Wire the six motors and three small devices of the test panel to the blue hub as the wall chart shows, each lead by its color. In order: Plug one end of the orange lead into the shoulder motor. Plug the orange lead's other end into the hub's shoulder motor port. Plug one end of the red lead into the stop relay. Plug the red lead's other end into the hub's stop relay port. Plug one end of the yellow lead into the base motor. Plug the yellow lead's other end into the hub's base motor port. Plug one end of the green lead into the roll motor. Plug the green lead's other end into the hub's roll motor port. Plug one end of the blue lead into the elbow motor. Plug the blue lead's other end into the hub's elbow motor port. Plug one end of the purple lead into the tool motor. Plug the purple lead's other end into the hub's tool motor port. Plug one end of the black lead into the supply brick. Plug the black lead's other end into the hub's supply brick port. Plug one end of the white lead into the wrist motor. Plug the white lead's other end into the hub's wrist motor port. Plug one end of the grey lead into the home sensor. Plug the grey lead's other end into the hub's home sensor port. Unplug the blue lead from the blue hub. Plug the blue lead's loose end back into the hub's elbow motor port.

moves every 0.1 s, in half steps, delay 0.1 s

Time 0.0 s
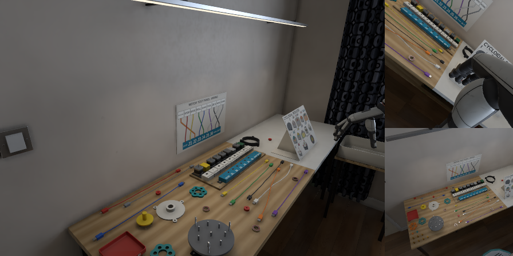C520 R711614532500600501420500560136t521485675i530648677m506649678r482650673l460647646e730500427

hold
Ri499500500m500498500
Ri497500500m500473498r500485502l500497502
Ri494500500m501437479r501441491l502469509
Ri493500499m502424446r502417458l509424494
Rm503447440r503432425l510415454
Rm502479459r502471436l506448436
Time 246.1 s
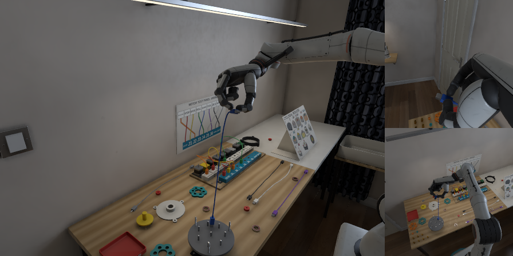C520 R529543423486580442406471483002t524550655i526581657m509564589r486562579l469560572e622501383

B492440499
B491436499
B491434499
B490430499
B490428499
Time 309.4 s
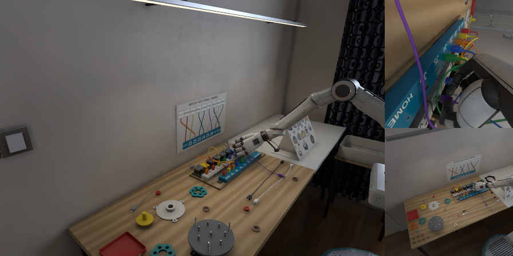C520 R566657584437555554436502423001t524550656i527580658m510564589r486561579l469559572e678545523

R503506500
hold
hold
R503500500i502484491
R503496500t502511494i501489493m500499504r500499502l501499502
R503494500t501504497i500498497m499499508r500498505l501497507
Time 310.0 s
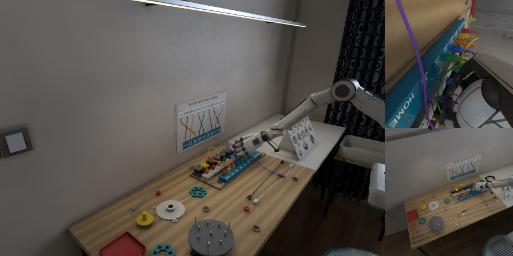C520 R566657584437556554436502423001t524550656i527580658m510564589r486561579l469559572e678545523

R503492500t501499498i499504498m499496512r500497511l501498508
R500484500503500503500t500498499i499505499m499498511r500498507l501498509
R497478503500502503500i499504500m500498506
R493478507496504504500i499503500m500500503r500500503l501499504
R492478509494504506500i499500500m500501502
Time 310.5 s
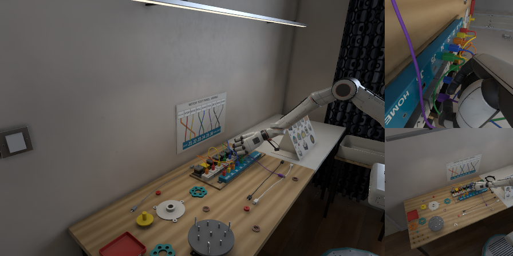C520 R566655584437555555436502423003t524549654i526585657m509561602r486558589l470556582e679544523

R496486507i500499500m500501502r500500503
R500494503500500503500m500501502r500499502
Rr500499502
hold
Rt500503500i500497500
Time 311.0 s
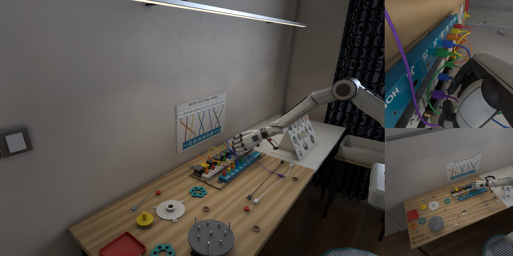C520 R565652586436555554434498425005t524548655i525586657m509561605r486557593l470555585e679544523

R500498497t500505500i500495500
R497500494i500495500
Rt500504500i501494500
Rt500503500i501494500
R504502501t501503500i501494500
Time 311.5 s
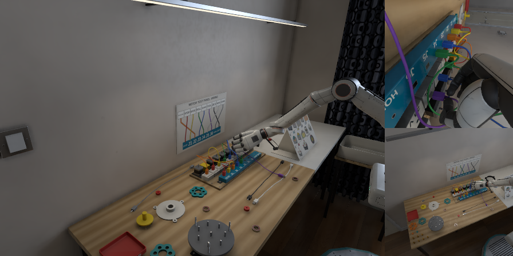C520 R564652585436555554434498425000t524553655i526580657m509561605r486557594l470555585e679544523

R504506504t500504500i500495499
R506510506t501502499i501496498
R506512503t501504498i501494497m500500498r500501498l500500498
R506516500m500500497r500501497l500501497
R506518500m500500496r500501497
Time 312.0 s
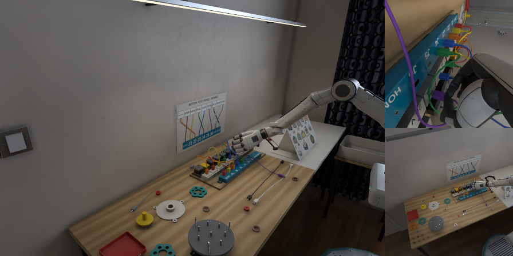C520 R564653586436554554434498425000t524555655i526577657m509561605r486557593l470555584e679545524

R506520500l500500498
R507524498r500500499
R507526498
R507524498
hold
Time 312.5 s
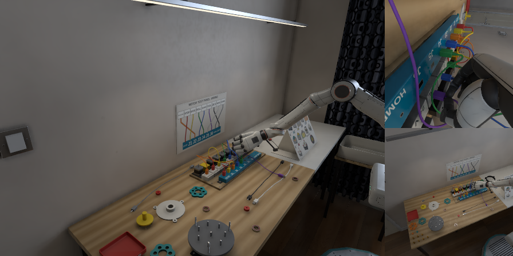C520 R564654586436554554434498425000t524555655i526576657m509561601r486558590l469556581e678546524

hold
R507514501t501502498i501496498
R508506500t501497499i500503499m500500501r500500501l501500501
R510502498t500490500i499511499m500500503r500500503l501500503
R513498493t500488501i498513500
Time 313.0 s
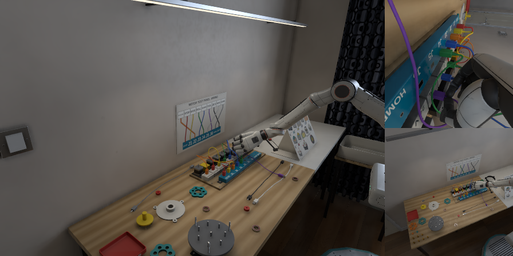C520 R565654586436554554434498425000t524555654i526577657m509561601r486558590l470556581e678546524

R522486483t500490501i498512501m500500503r499500503l500500502
R534470471499500501500t500496500l500500501
R549454461492500500500t500499500i500501500
R559446454482500502500
R552448461470498502500
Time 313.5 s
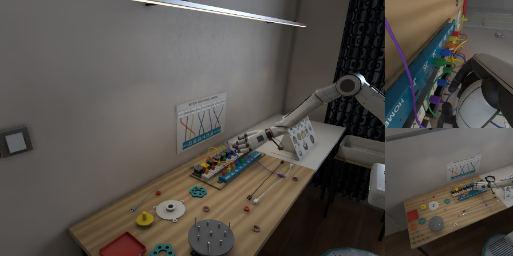C520 R570651581436555554434497425013t524542654i524592657m509561605r486558594l470556584e683537521

R539458471460494501500
R532464478456492496500
R531468477456492494500
R535470475456492491500
R538476475456490488500
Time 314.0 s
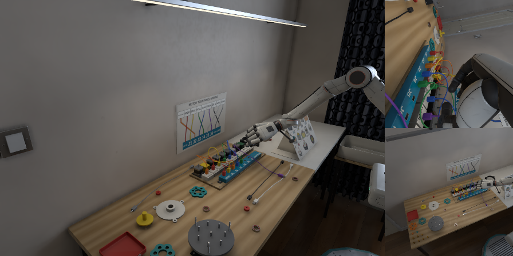C520 R583639570435570529437471428012t524543655i525591657m509561605r485558594l470556585e691530520

R538478475457490484500
R539480474460488478500
R539480474461488474500
R539482474464488471500
R539482474468486467500
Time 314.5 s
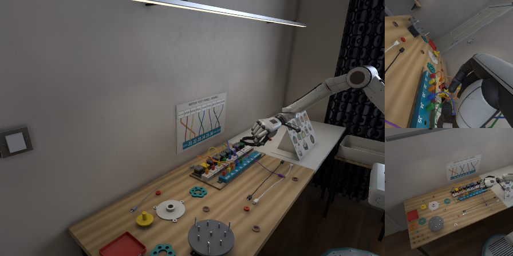C520 R594634561447585494437456436012t524543655i525591657m509561605r485558594l470556585e694531523

R538486473471486461500
R536498474472488457500
R535510473475488454500
R534522474479488449500
R532528473484488445500
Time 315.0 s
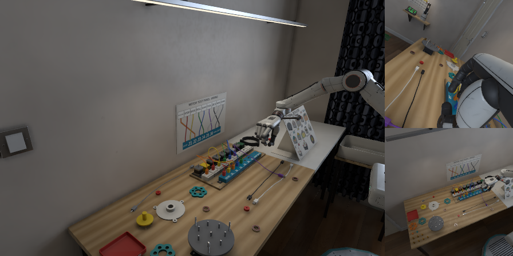C520 R606633553482593467429464439012t524543655i525591657m509561605r485558594l470556585e691536526

R531530474488490444500
R531534474492492445500
R531558474497494455500
R527584476498496467500
R520588480500498483500
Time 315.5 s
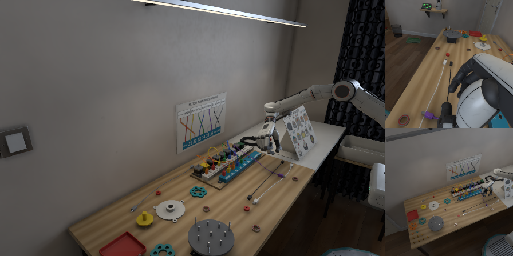C520 R616643546530586458424495436012t524543655i525591657m509561605r485558594l470556585e681548528

R512578484
R510554490
R508536494
R504516499
hold
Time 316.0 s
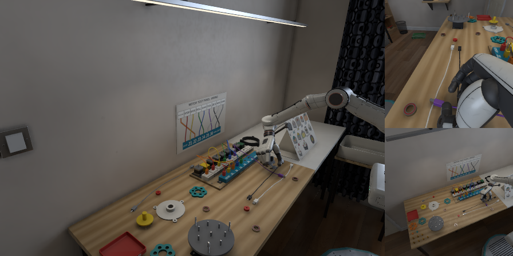C520 R620661542537582457424500435012t524543655i525591657m509561605r485558594l470556585e678557530

hold
hold
R505500489501500501500
R511504480503500503500
R514512477503498503500
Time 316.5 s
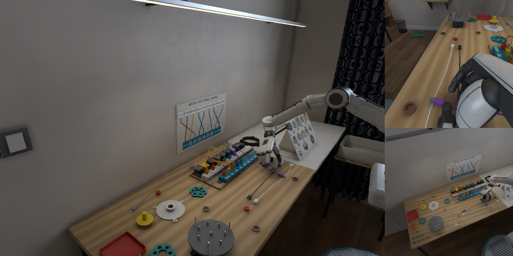C520 R620663542536583458424500435012t524543655i525591657m509561605r485558594l470556585e678556529

R512518481
R508524489
R506524494
R503520497
R501514499
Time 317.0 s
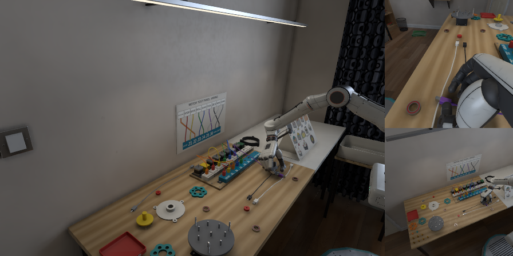C520 R623668537536584459425500434012t524543655i525591657m509561605r485558594l470556585e678554529

hold
hold
hold
hold
Rt500503500i500497500
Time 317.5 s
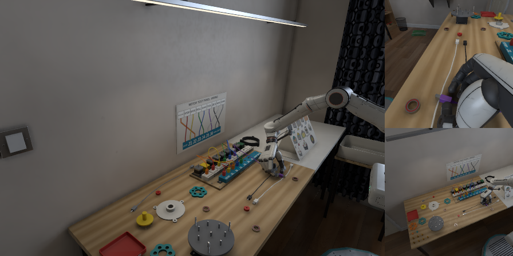C520 R623670537536584459425500434012t524543655i525591657m509561605r485558594l470556585e677556529

Rt500506500i500495500
Rt500505500i501495500
Ri501495500
Rt500502500i501495500
Ri500495500
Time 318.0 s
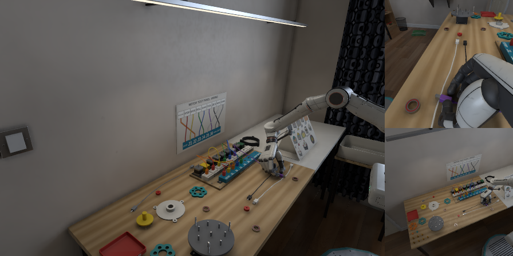C520 R623670537536584459425500434004t525548655i526585657m509561605r485558594l470556585e677556529

Rt500503500i500495500
Rt500503500i500495500
Rt500504500i501495500
Rt500501499i500498498
Rt501503498i501496497m500500498r500500497l501500498
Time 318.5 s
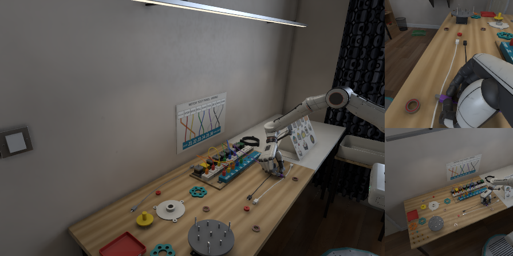C520 R623670537536584459425500434000t524551655i526579658m509561605r485558594l470556585e677556529

R503490500t501505497i501495497m500500496r500500496l501500497
R503480500m500500496r500500496l501500496
R500470500t500506498i501494498m500500496r500500496l500501497
R501468499m500500495r500500496l501501496
R501478499t501507497i501493497r500501496
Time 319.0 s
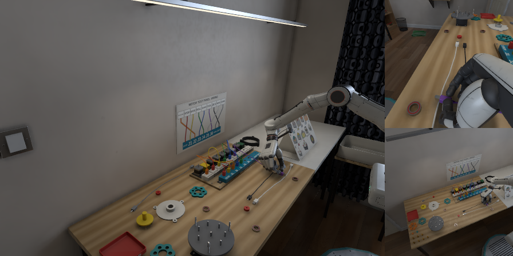C520 R623666538535584459425500434000t524551655i526579657m509562600r486557589l470556580e678553528

R501492499500500500500i501494497m500500496r500501496l501501497
Rm500500496r500501496l500501497
hold
R500496497m500500496r500501496l500501497
R487482490
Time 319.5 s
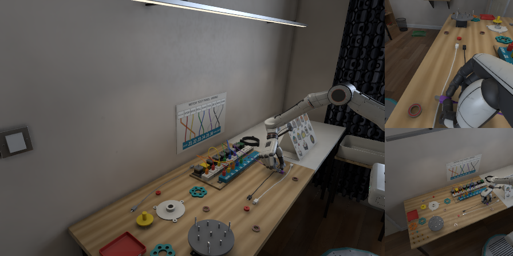C520 R623664537536584459425500434000t524551655i526579657m509562593r486558583l469558575e678551528

R469466481m500501497r500502498l500501498
R447444468
R434432461499500501500m500502498r499502499
R433430466492504511500
R443442475485510524500t501509496i501493496
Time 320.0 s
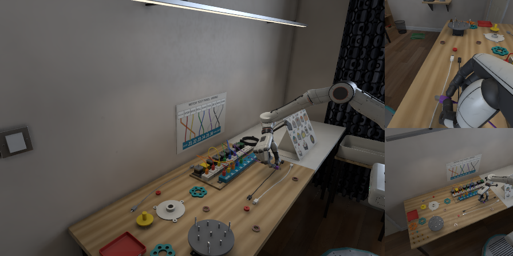C520 R612653531535584459425500434000t524551655i526579657m509563590r486560580l469559573e676548522

R460462489479518536500t501510495i501491495
R479482505477524544500t502512495i502490495
R487492513477528547500t502513494i502489494
R489494511478532548500t502514493i502488493
R487496510482536547500t502515492i502487492
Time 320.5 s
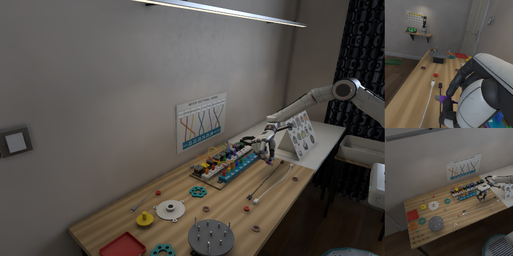C520 R599643529494581442422460452000t525551655i526579657m509564589r485561580l469559573e680545524

R487496510486540543500
R486494509492542540500
R485494507498546537500
R483492509505548532500
R483492509510550527500
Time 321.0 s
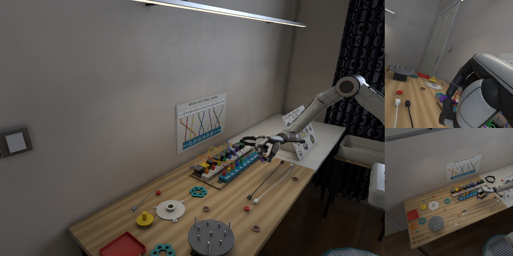C520 R592641531449567446430431481000t525551655i526579657m509564589r485561580l469559573e686541527

R482492507517550522500
R480492506524550518500
R479492505530548512500
R477492506535544507500
R476490505540542502500
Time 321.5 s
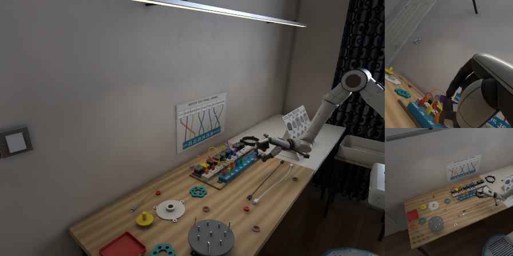C520 R584638536420559494441420497000t525551655i526579657m510564589r485561580l469559573e685533519

R476490505542540499500
R477490503544540495500
R477490506544538492500
R476490505545538488500
R475490506544538487500
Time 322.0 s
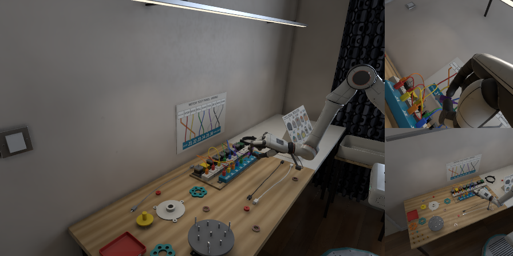C520 R578635541429554545435425489000t525551655i526579657m509564589r485561580l469559573e678527504

R475490506542538485500
R475492509542540482500
R479492513538542478500
R485494519532544478500
R490496524527546476500
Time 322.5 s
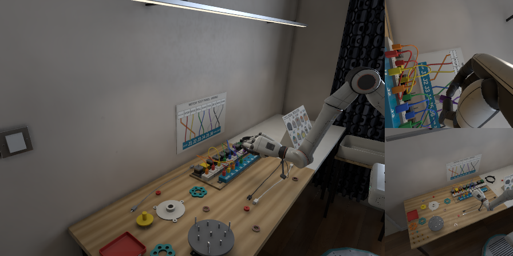C520 R573633546461540583420441491000t525551655i526579657m509564589r485561580l469559573e669529488

R492498526522548474500
R490498527515550476500
R490498527507550476500
R491496530497550477500
R491496530488550480500
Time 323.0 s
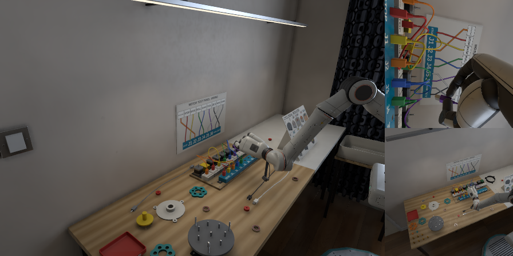C520 R573632555511531594411461523000t525551655i526579657m509564589r485561580l469559573e661537479

R492496531477548483500
R492496534470544485500
R501500542462536488500
R512514551460528492500
R536530563475516498500
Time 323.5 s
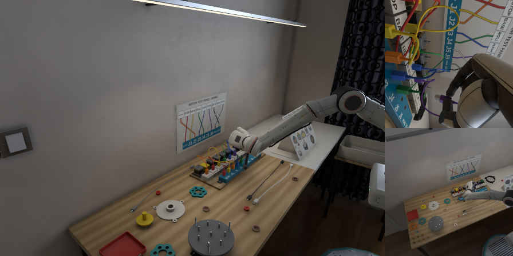C520 R574634563552548571424487564000t525551655i526579657m509564589r485561580l469559573e655548481

R556550568489504500500
R556560557
R539558538
R523548519
R514534511501500501500t501514493i502489494r500501499
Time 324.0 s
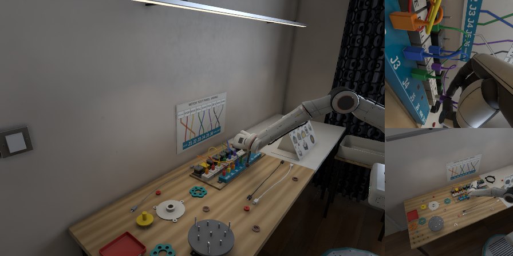C520 R585649577555553564427493569000t525551655i526579657m510564589r485561580l469559573e656550491

R506514506t502512494i502490495
Rt501508496i501494497l500501499
hold
hold
hold
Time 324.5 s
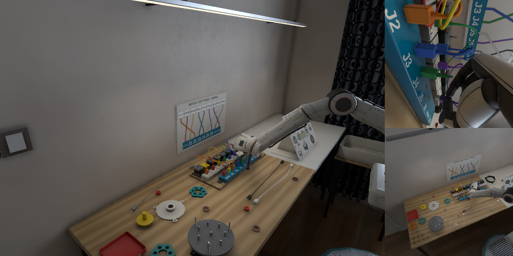C520 R586652578555553564428493569000t525551655i526579657m509564589r486562579l468560572e655552492

hold
R504496501
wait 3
R501504499500498497500
R501510496500494492500
R503514494500494492500
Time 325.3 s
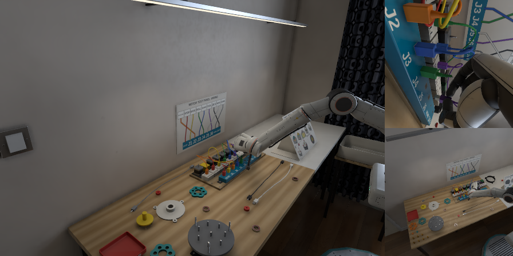C520 R586652578555553564427493568000t525551655i526579657m509564589r486562579l468560572e655552492

R504512496500496494500
R504510499
R503508500
R501504501
R503502500
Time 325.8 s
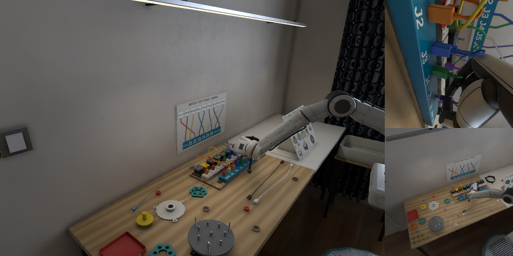C520 R586656577556550566425497566000t525551655i526579657m509564589r486562579l468560572e654554492

R503502500
R503502500
R503502500
Rt501509495i501493496
Rt502510495i502491496
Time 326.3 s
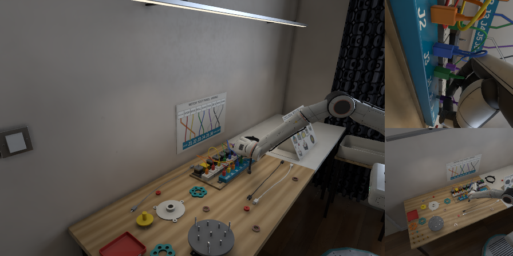C520 R586656577556550566425497566000t524551655i526579657m509564589r486562579l468560572e654555492

Rt502512494i502490495
Rt502514493i502488493
R504500501t502515493i502487493
R504502501
hold
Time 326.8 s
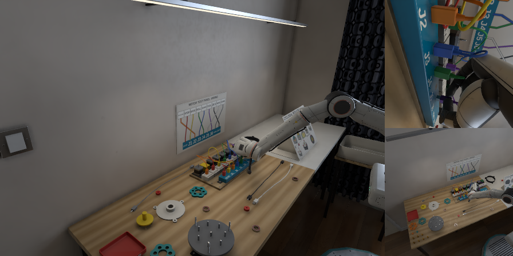C520 R586656577556550566425497566000t524551655i526579658m509564589r486562579l468560572e654555492

R504504501
hold
R504504501
R504504501
R504506501
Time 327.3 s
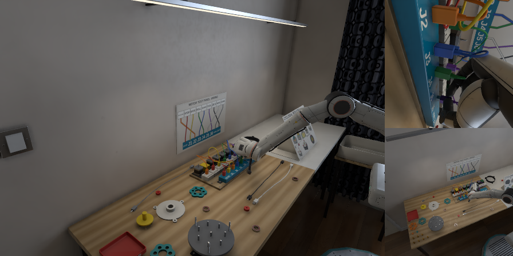C520 R586657577556550566425497566000t524551655i526579658m509564589r486562579l468560572e654555492

R506506500
hold
R506502500
hold
hold
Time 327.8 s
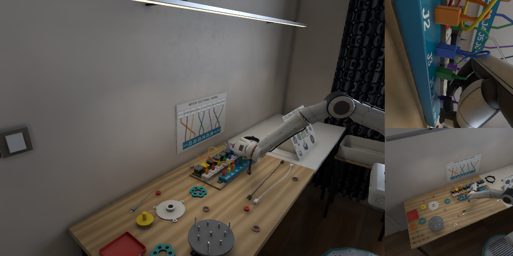C520 R586657577556550566425497566000t524551655i526579658m509564589r486562579l468560572e654556492

R504500501t501507496i501493496
R504496501t499500500i500499500
Rt500499500i500501500
R504494501t500498500i500502500
R506486503t500497500i499503500
R506478506t500497500i499503500
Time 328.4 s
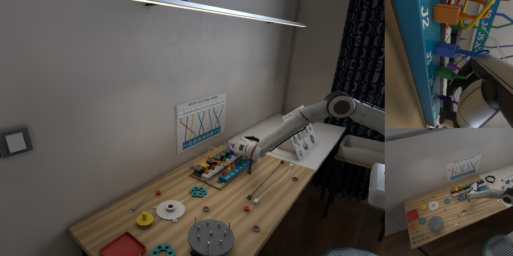C520 R587657577556550566425497566001t524550655i526581658m509564589r486562579l468560572e654555492

R510476510i499505500m500499504r500499502l500499502
R513480510i500503499m500498509r501495505l501496504
R510488507t501500500m500497511r500499507l501497508
Rm499499510r500499505l501499505
Rm499500507r499502506l501500503
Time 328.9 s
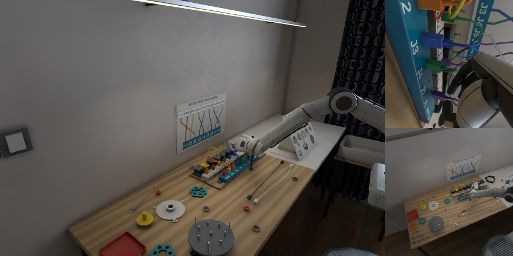C520 R588653579556550566425497566004t524548655i525585657m509561599r486559585l469557578e656551493

Rm500500503l501500502
Rt500503500i500497500m500501503r500498507l501499506
Rt500505500i501494500m500501502l501499505
Rr500498503
Rt500504500i501494500
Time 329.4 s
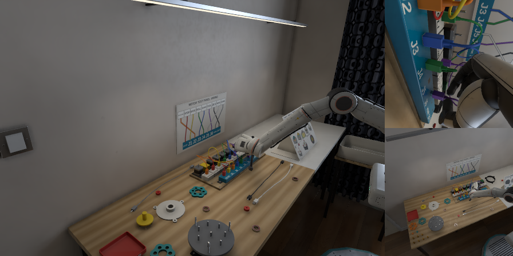C520 R588653579556550566425497566001t525550655i526583657m509562605r486557594l470556584e656551493

Rt499503500i500494500
Rt499503500i500494500
Rt500504500i500495499
R503502500t501503498i501496497
R503506500t501504497i501494496m500500498r500500498l500500498
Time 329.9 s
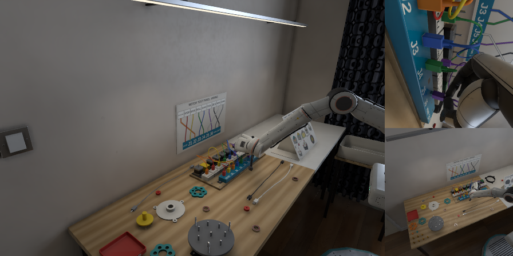C520 R588653579556550566425497566000t524555656i526576658m509562605r486557594l470556585e656551493

R503508500t501504497i501494497m500500497r500501496l500500497
R506512500m500500496
R506514500
R504518499r500500499l501501499
R506520497m500500499r500500499
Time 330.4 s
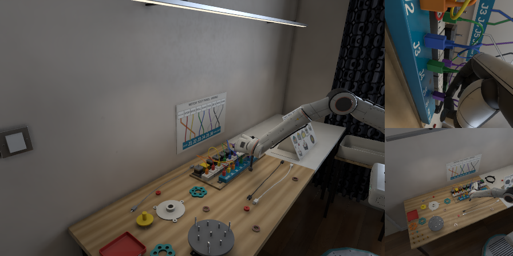C520 R588653579555550566425496566000t524554654i526575657m509562601r486558590l469556582e655552493

R506522497
R506518497
R506522497
hold
hold
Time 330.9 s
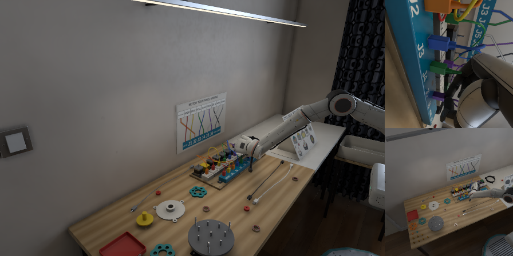C520 R588655579555550567425496566000t523554654i526575657m509562601r486558590l470557581e655553493

R508512497
R507504496t501501499i500500499m500500501r500500501l500499501
R506500494t501493501i499509500m500500503r500500502l500499502
R500498492t500488503i498514500r500500503l500500503
R487486479501500499500t500489501i498514500m499500503r500500503l500500502
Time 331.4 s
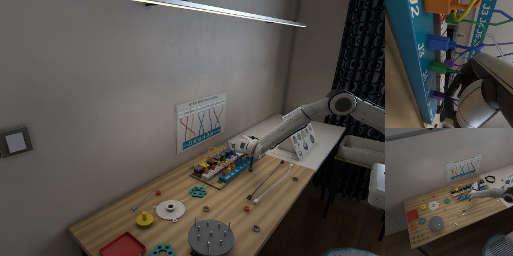C520 R588655578556551566425497566000t524551655i526580656m509562603r486558591l469556582e655553493

R474472466503500500500t500494499m499500502r500499502l501500502
R463458450504496507500i500502500
R457450441506490514500m500500501
R463452450509482525500
R475462465509476537500
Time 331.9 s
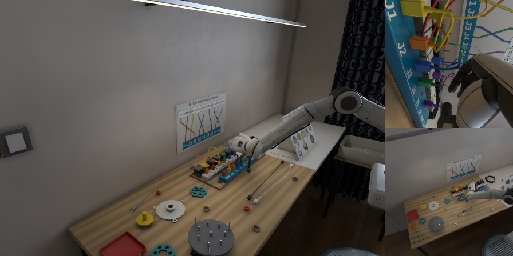C520 R578645567548552571422488561013t524542654i525591657m509562605r486557594l470556585e655549486

R484470471503474542500
R487472470496472541500
R494480466491472538500
R502488463484472537500
R508494460478474534500
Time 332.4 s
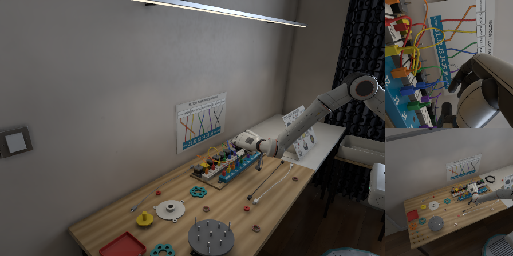C520 R572639558507563577419459541013t524543654i525591657m509562605r486557594l470556585e664534483

R511498457472476532500
R512502456468476530500
R511502457464478529500
R509500459462480525500
R511500457458482523500
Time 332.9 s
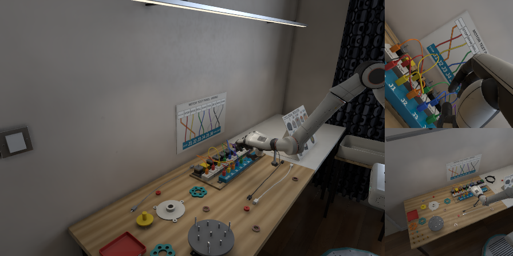C520 R571639545472578556424446536013t524543654i525591657m509562605r486557594l470556585e674523484

R512500456456484519500
R511502457456486516500
R509500459456486513500
R509500459456488511500
R508502457455490506500
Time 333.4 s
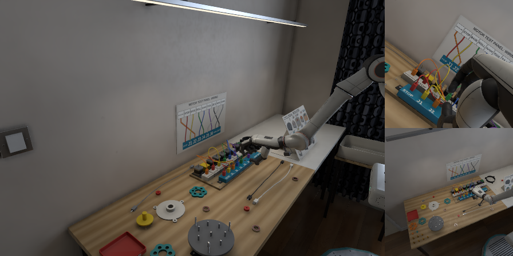C520 R572640530454586519426450546013t524543654i525591657m509562605r486557594l470556585e682517487

R509504456455492503500
R509508459456492499500
R508512460460494495500
R506516459463494492500
R506518459463496489500
